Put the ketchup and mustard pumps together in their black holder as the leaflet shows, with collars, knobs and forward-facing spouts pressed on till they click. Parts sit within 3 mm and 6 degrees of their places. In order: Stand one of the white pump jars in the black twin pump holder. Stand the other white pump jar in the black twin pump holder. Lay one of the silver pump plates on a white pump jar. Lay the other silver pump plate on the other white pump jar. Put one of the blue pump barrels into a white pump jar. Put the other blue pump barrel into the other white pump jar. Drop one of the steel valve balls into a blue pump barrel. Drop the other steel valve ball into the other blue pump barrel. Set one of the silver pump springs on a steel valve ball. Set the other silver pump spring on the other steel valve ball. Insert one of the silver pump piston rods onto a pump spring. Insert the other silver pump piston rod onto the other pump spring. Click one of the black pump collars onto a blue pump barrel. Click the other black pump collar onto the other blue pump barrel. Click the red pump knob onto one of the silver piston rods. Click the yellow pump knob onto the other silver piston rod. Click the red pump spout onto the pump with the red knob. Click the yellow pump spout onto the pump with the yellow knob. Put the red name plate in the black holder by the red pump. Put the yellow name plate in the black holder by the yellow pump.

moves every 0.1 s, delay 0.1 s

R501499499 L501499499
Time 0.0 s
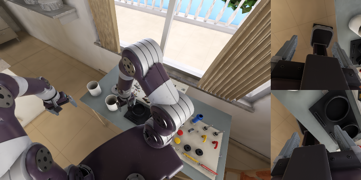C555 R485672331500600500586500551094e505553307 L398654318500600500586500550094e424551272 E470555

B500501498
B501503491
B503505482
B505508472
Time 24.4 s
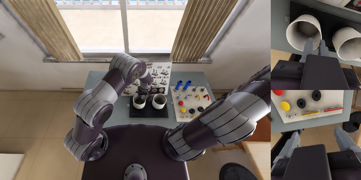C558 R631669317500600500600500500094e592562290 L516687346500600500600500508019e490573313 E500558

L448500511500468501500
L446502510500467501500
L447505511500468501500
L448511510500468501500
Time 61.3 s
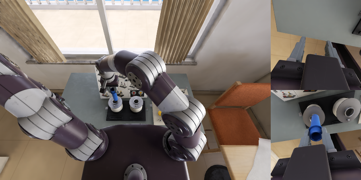C558 R463653339500600500600500501031e508562299 L384670315500600500600500502054e414554291 E500558

R495507491
R496508492
R498507495
R500507497
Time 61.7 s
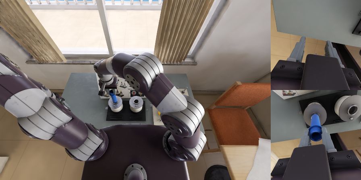C558 R462656336500600500600500501031e507563299 L384670315501600500600499503054e415554292 E500558

R501506498
R501503499
hold
R501499499
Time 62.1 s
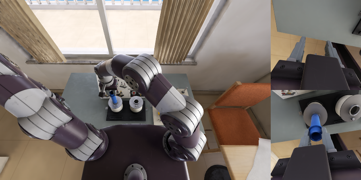C558 R461658336500600500600500501031e506564299 L384670315500600500600500502054e415554291 E500558

hold
R501501499
R502510499
R502520499
R501526499
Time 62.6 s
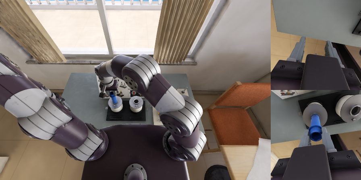C558 R461660336500600500600500501031e505565300 L384670315501600500600500502054e415554292 E500558

R501528498
R501529498
R502529498
R502527498
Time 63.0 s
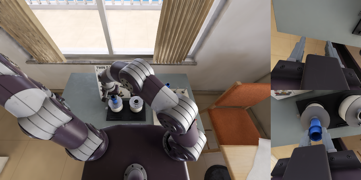C558 R461673336500600500600500501031e502571302 L384670315501600500600500502054e415554291 E500558

R502526499
R502520499
R502513498500500500512
R501506498
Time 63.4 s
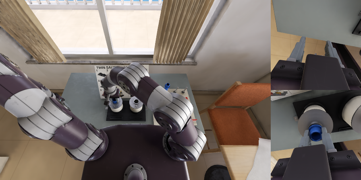C558 R462684336500600500600500501032e500578305 L384670315501600500600499502054e415554291 E500558

hold
hold
hold
hold
R502487500
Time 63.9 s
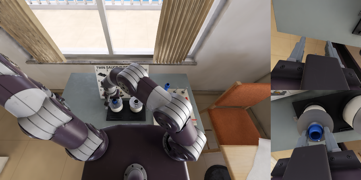C558 R461685336500600500600500501043e499579305 L384670315501600500600499502054e415554291 E500558

R504476501
R513474504
R525481507500500500507
R537489512
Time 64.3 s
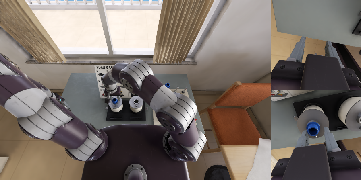C558 R465677337500600500600500501043e502574304 L384670315501600500600499502054e415554292 E500558

R545497516
R550501518
R552502518
R552502517
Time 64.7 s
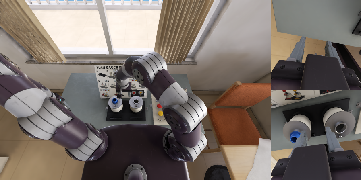C558 R483676345499600500600501501050e512569307 L384670315501600500600499502054e414554291 E500558

R552502517
R553502518
R553502518
R552502518
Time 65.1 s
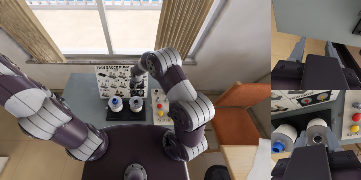C558 R504677353499600500600501501050e523567312 L384670315501600500600499503054e414554291 E500558

R552502518
R553502519
R553502519
R552502518
